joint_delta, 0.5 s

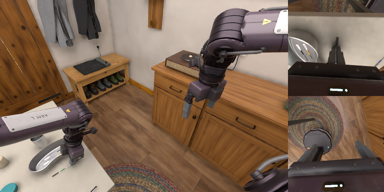R joints 7 134 3 124 -70 41 130, 357 -368 277, 0 0 -100, 0 -100 0, 110. L joints 98 2 -131 68 -75 19 79, 522 131 15, -9 33 -94, -96 -27 0, 2. Torso joints 650. Base. Camera 132 -39 616, 70 -34 -63, -43 -90 0

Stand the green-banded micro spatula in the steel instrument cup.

R502500500501499501501500 L536544527553499496507498
